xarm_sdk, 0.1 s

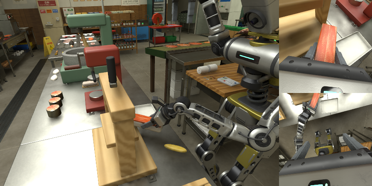R 384 -126 1337, 0 0 -100, 0 -100 0, 110. L 574 -59 894, 55 -52 -65, -69 -72 0, 51. Camera 792 546 1397, -26 -84 -47, -95 32 -3
right.set_servo_cartesian([383.5, -126.0, 1336.8, 180.0, 0.0, 0.0])
right.set_gripper_position(850)
left.set_servo_cartesian([573.6, -58.8, 894.2, -179.7, -49.7, -43.8])
left.set_gripper_position(397)

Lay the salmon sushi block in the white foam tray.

right.set_servo_cartesian([383.3, -126.1, 1336.9, 180.0, 0.0, 0.0])
left.set_servo_cartesian([559.8, -97.0, 894.2, -180.4, -50.0, -55.8])
left.set_gripper_position(380)
